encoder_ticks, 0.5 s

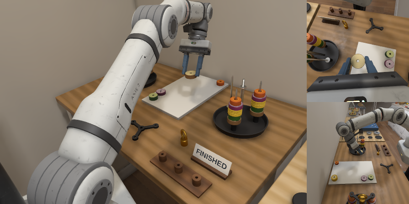R joints -31 58 46 1 107 2, 582 325 1010, -44 -24 -86, -48 87 0, 42. Torso joints 500. Base. Camera 72 -319 1393, 39 76 -52, 85 -52 -11
1691,2705,2566,2065,3265,2075,42,500,0,0,2048

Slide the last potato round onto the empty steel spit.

1671,2598,2725,1854,3158,1666,39,500,0,0,2048
